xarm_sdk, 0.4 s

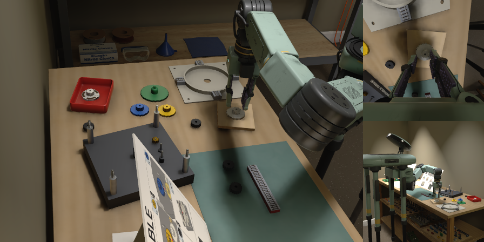R 462 -153 63, 0 0 -100, -97 24 0, 31. Base. Camera 880 662 703, -24 -74 -63, -96 25 7
arm.set_servo_cartesian([462.2, -152.7, 63.3, -179.9, 0.1, -103.6])
arm.set_gripper_position(217)
base.move(0.0, 0.0, 0.0)

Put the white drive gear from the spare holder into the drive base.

arm.set_servo_cartesian([463.0, -154.4, 63.1, -179.9, 0.1, -103.6])
base.move(0.0, -0.2, 0.0)
